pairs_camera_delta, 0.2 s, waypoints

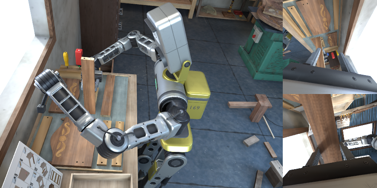R -274 -32 1325, 0 72 -70, 99 8 8, 60. L -345 1 1005, -21 20 96, -85 -53 -8, 60. Base. Camera 1166, 11 -74 -67

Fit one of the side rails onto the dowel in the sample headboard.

R: position x=-9 y=+12 z=+0 rotation rx=-3.2 ry=+0.1 rz=+0.1 grip=-10 | L: position x=+1 y=+0 z=+1 rotation rx=+0.3 ry=+0.0 rz=-0.2 | base forward=+1 left=+0 turn_left=+0.0
